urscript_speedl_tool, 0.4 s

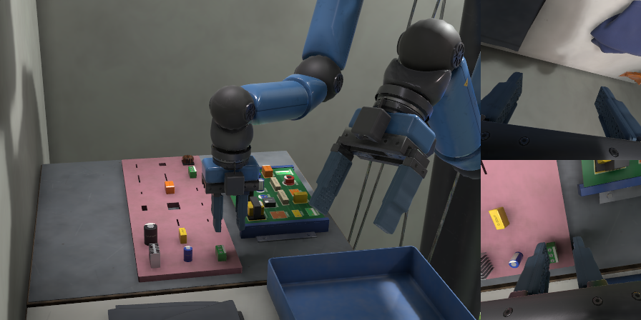R -1 630 1130, 0 100 1, 98 0 21, 32. L 144 386 729, -43 73 -53, 60 -20 -77, 94. Base. Camera 700, 1 41 91, 100 -3 0

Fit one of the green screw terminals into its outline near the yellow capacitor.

speedl(in_tool([-0.055, -0.040, 0.041, -0.01, -0.01, 0.00]), a=5) # right
rq_move(167) # right
speedl(in_tool([0.000, 0.000, 0.000, 0.00, 0.00, 0.00]), a=5) # left
rq_move(0) # left
set_base([0.000, 0.000, 0.000])
